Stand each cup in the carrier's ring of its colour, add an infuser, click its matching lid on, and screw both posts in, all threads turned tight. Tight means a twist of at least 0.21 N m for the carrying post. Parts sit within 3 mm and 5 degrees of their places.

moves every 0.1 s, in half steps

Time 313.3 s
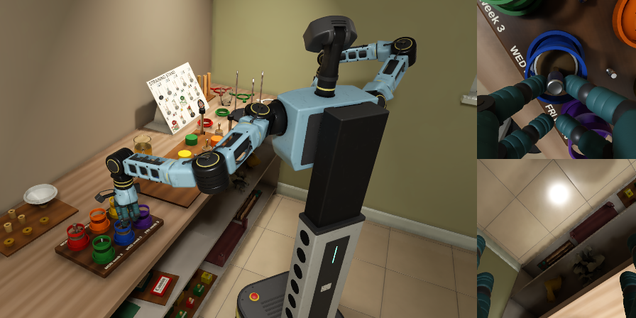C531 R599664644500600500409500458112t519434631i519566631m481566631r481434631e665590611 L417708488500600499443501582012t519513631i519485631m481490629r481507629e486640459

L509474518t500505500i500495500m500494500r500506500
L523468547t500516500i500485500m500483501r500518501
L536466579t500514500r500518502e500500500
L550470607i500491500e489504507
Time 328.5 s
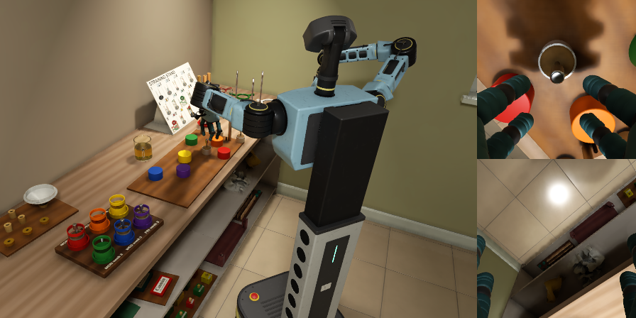C531 R599664644500600500409500458112t519434631i519566631m481566631r481434631e665591610 L477707643500600500443500582042t519529631i519471631m481472631r481529631e474630570

L501522498t500488500i500512500m500511500r500489500
L499532498t500488500i500512500m500511500r500488500
L499532498t500488500i500512500m500511500r500489500
Lt500495500i500505500m500504500r500495500
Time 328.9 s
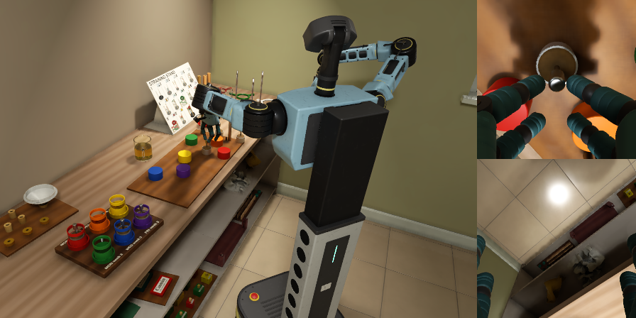C531 R599664644500600500409500458112t519434631i519566631m481566631r481434631e665591610 L477712644500600499443500582014t519514631i519485631m481484631r481516631e475632571

L501512498t500496500i500505500m500504500r500496500
Lt500499500i500501500m500501500r500499500
Lt500494498i500509497m500509497r500491497
Lt500488495i500517492m500516493r500484493
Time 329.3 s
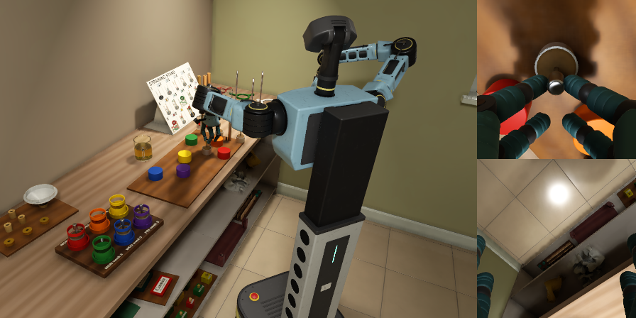C531 R599664644500600500409500458112t519434631i519566631m481566631r481434631e665591610 L477713644500600500443500582010t519512631i519487631m481489629r481511630e476633571

L499498496t500486493i500521489m500519490r500481490
L499486496t500488494i500519491m500512494r500488494
L496466495t500488495
L491436484i500520491
